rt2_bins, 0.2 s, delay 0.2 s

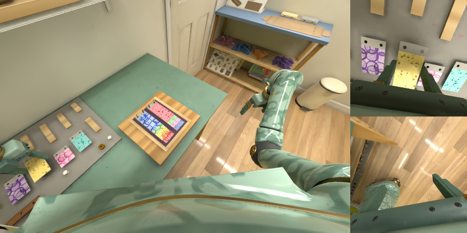R 439 -457 16, 0 0 -100, 0 -100 0, 110. L 277 524 53, 0 1 -100, 70 -71 0, 57. Base. Camera 143 -7 532, 51 -6 -86, -11 -99 0

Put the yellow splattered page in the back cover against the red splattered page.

0 128 128 128 128 128 128 0 142 95 133 128 128 128 146 128 128 128
